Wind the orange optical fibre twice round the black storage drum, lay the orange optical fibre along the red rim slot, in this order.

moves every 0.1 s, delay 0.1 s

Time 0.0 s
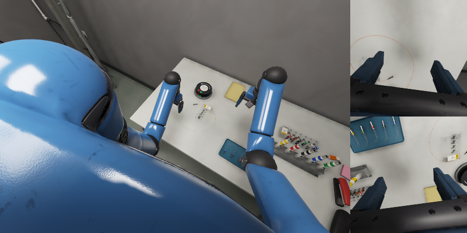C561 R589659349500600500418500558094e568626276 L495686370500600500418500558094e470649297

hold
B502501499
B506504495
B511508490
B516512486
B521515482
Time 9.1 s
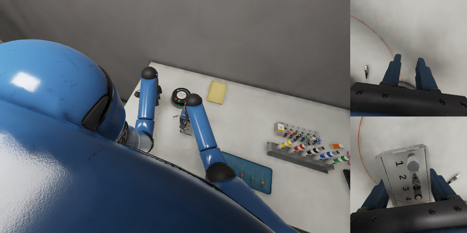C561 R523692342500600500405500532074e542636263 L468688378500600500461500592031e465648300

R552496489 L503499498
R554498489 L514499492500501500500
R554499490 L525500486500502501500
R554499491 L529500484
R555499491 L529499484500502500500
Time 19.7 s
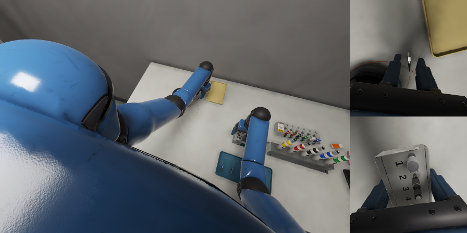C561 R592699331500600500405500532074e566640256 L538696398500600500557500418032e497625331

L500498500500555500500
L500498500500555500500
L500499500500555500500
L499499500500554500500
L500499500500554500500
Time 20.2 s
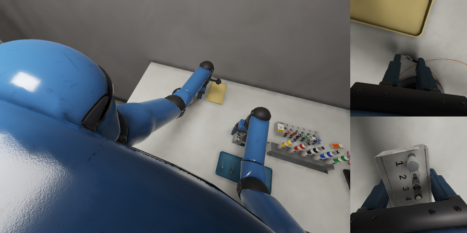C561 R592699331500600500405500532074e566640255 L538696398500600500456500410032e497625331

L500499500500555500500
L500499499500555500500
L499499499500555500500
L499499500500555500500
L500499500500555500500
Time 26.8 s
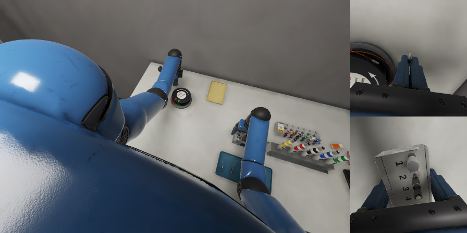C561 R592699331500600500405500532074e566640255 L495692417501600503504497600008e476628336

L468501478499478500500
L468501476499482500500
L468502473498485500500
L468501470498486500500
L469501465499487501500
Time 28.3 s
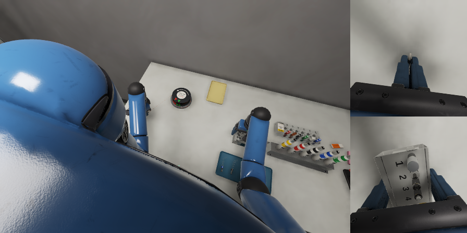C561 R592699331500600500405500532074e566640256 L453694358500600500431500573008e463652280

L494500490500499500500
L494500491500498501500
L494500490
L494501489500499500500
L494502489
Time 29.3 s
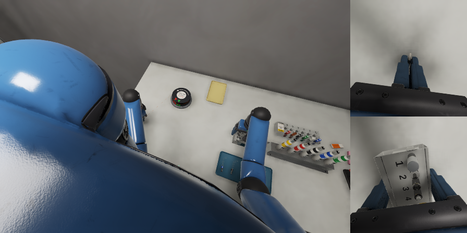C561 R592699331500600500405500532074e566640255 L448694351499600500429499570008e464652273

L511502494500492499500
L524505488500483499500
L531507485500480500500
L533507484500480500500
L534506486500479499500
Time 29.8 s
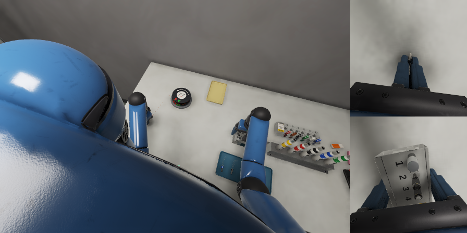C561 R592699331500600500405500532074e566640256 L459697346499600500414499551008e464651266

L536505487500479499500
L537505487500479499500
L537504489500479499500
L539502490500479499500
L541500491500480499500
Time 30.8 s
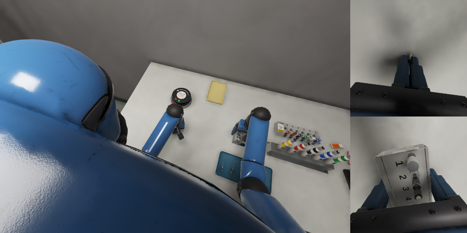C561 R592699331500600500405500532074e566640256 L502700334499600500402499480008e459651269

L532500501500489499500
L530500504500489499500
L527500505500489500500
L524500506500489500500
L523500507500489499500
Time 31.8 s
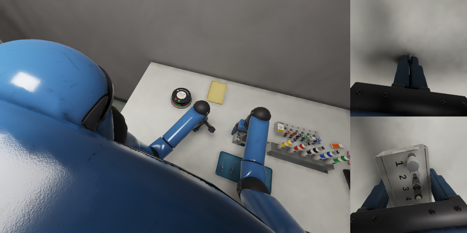C561 R592699331500600500405500532074e566640255 L530700341500600500419500442008e473651286

L502499501500498500500
hold
hold
L489499496500506500500
L478499492500512500500
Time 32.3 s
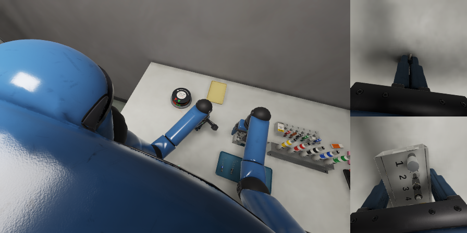C561 R592699331500600500405500532074e566640256 L531700341500600500420500440008e473651285

L472500490500514500500
L471500489500513500500
L470500488500512500500
L468500488500512500500
L467500490500512500500
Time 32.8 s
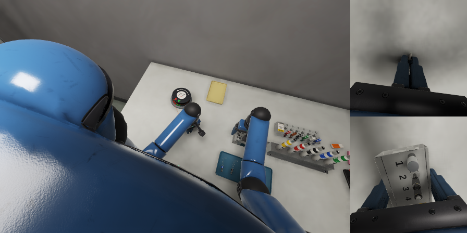C561 R592699331500600500405500532074e566640256 L515700335501600500407501462008e462652274

L466500493500512501500
L469500495500510501500
L472500497500509500500
L477500499500509500500
L483500499500507501524
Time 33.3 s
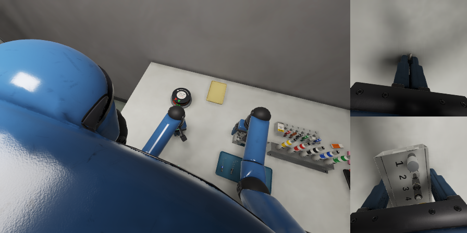C561 R592699331500600500405500532074e566640256 L498700332501600500402501482008e456651264

L491500499500504501500
L497500500
hold
hold
hold
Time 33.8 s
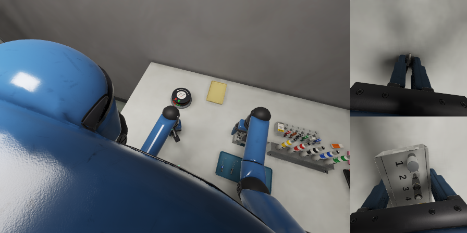C561 R592699331500600500405500532074e566640255 L495700332500600500401500487030e456651263

L500498500
L499486501
L496475504500500500540
L488477516500500500540
L480484527500500500540
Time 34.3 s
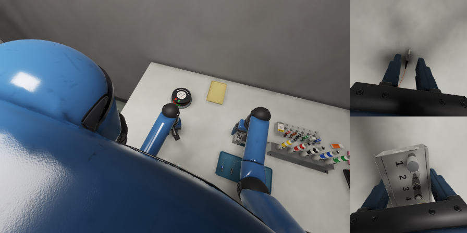C561 R592699331500600500405500532074e566640256 L493693334500600500401500487032e458651265

L475489534500500500540
L473492536500500500540
L473493537500500501528
L472492537
L472493537
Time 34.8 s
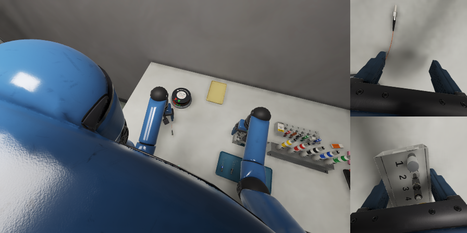C561 R592699331500600500405500532074e566640255 L479688353501600499401501487094e464652280

L472494537
L472495537
L474497535
L484499521
L495499506
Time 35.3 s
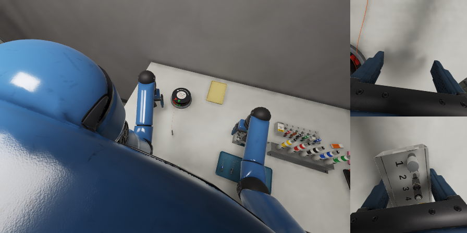C561 R592699331500600500405500532074e566640255 L464685372500600499401500487094e463649296

L500499500501500500500
hold
R499496500
R494488501
R486481502501499500500
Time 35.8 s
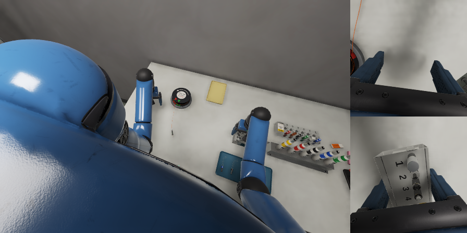C561 R591698331500600500405500532074e565640256 L464685373500600500401500487094e463649297

R475482504
R464488507
R454493510
R449497510
R447498510
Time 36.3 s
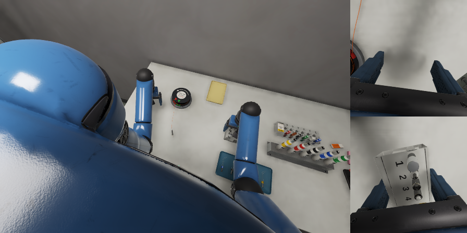C561 R573692335501600501405500532074e558641256 L464685373500600500401500487094e463649297

R447499509
R447498508
R449498508
R449498508
R450499508
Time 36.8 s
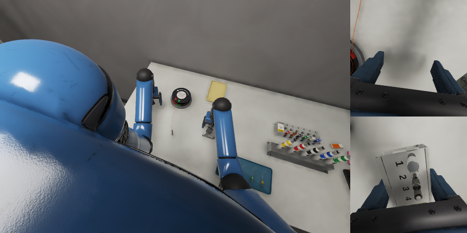C561 R543692339501600500405500532074e547639260 L464685373500600500401500487094e463649296

R453500509
R456503509
R465507507
R475510504
R487511502
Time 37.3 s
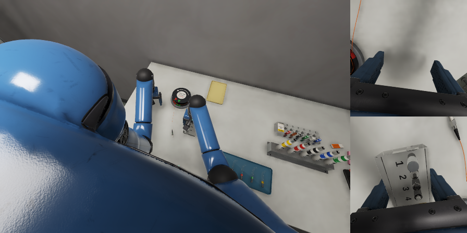C561 R520695343501600500405500531074e539635265 L464685373500600500401500487094e464649296

R496511501500500501520
R500507500
hold
hold
R500499499
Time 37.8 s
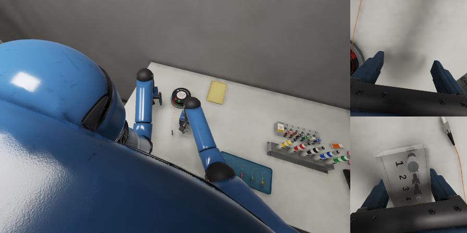C561 R518699344500600500405499532088e538634266 L464685373500600500401500487094e463649296

hold
R500498499
R500489500
R500479500
R500469499
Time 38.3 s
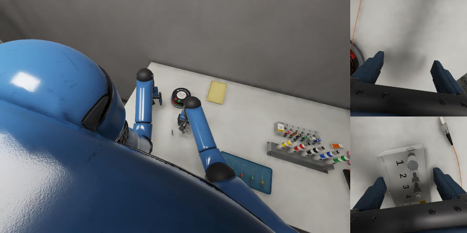C561 R518695344500600500405499532094e538634266 L464685373500600500401500487094e463649296

R502463499
R512463497
R523467494
R529477491
R529486491
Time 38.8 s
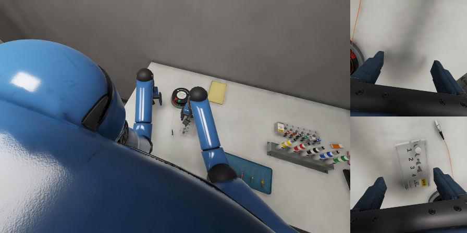C561 R525677342499600501405499531094e542636265 L464685373500600500401500487094e464649296

R519494494
hold
hold
hold
hold
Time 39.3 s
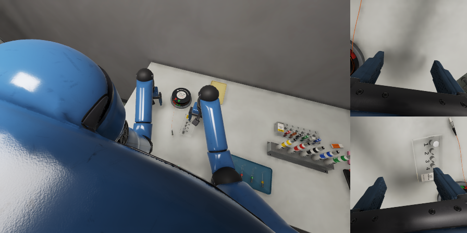C561 R531675340500600500405499532094e544637264 L464685373500600500401500487094e464649296

hold
hold
hold
hold
hold
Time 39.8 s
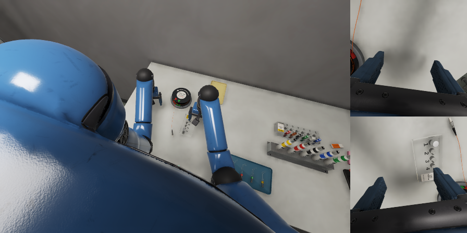C561 R531675340500600500405500532094e543637264 L464685373500600500401500487094e463649297

hold
hold
hold
hold
hold
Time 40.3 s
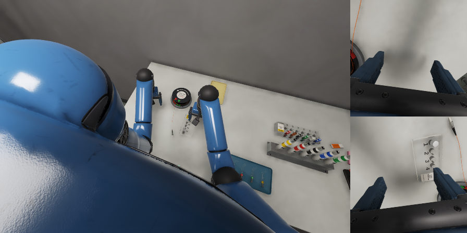C561 R531675340500600500405500532094e543637264 L464685373500600500401500487094e463649297

hold
hold
hold
hold
hold
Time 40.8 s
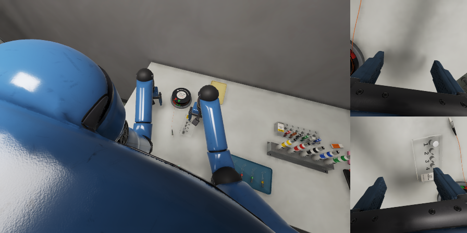C561 R531675340500600500405500532094e543637264 L464685373500600500401500487094e463649297

done
